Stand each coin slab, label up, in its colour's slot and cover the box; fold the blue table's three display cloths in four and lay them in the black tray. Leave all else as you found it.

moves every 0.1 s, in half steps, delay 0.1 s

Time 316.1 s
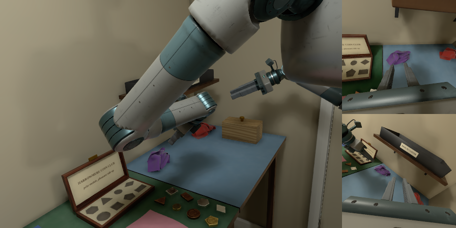C517 R566572533412539525515473595025e680575460 L493608495455571555561479576034e467552395

R536562493473510513500 L440578510481510512500e497494510
R536562495475512512500 L438578511483510511500e501494515
R536560495475512512500 L440574510483510511500e503496518
R530552495478510510500 L447564507485508510500e505498518
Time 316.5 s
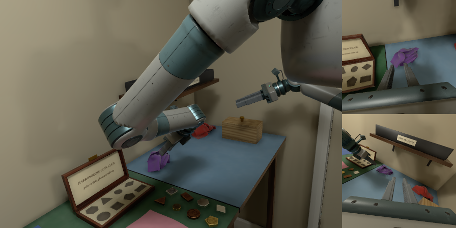C517 R572583533410536525523489597025e683577451 L482622498453573550567492574034e466551397

R524540495484508508500 L461550504488506507500e506500517
R513522495491504505500 L477528502
L489512500
hold
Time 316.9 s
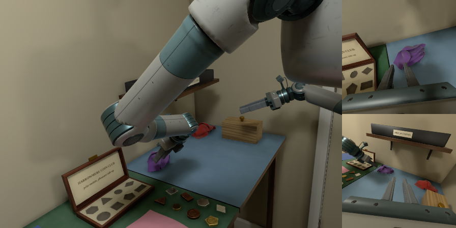C517 R576590532410534526527500596025e684578445 L476630499452574546569500572034e467551399

hold
L501498497
hold
L497500499
L492504501500498500500
L483510506500496500503
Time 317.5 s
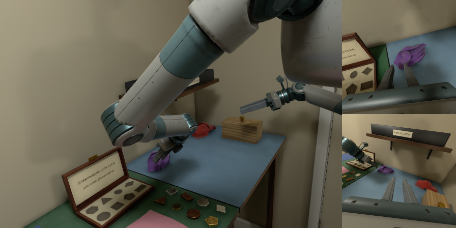C517 R576590532410534526527500596025e684578445 L475630499452574546569500572034e467551399

L474516510500494500500
L466520513500494500500
L463520514500492500500
L463520514499492498500
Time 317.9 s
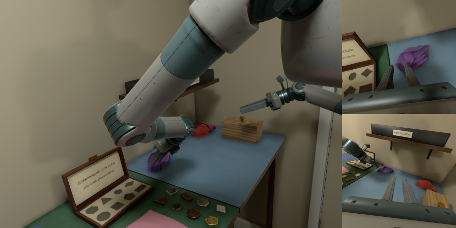C517 R576590532410534526527500596025e684578445 L471633501450575544567500574037e468551400

L463520514499492498500
L468522512499494498500
R501500497 L476522509500496500500
L485522506e511502517
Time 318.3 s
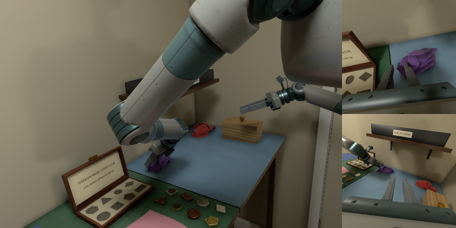C517 R576590532410534526527500596025e684578445 L465637504449575542563500577037e470552403

L493524503
L496522501
L498522501
L498518501
